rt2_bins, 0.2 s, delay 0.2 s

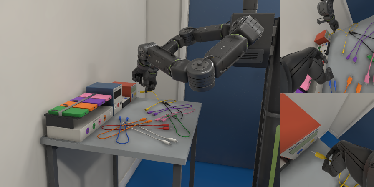R 580 -140 868, 14 34 -93, 12 -94 -32, 0, tips 15 31 90, 16 44 92, 6 38 55, -9 35 48, -18 34 44. L 512 184 981, 0 0 -100, -59 81 0, 6, tips 15 -26 91, 15 -52 92, 5 -37 62, -8 -34 55, -18 -33 50. Base. Camera 175 1392 1255, 27 -93 -24, -96 -28 1

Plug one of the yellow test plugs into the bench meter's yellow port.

0 133 127 127 128 128 126 255 127 126 129 127 129 130 128 127 129 128 128 129 128 128 128 128 128 128 128 128 128 236 128 128 128 128 128 128 128 128 128 128 128 128 128 128 128 128 128 128
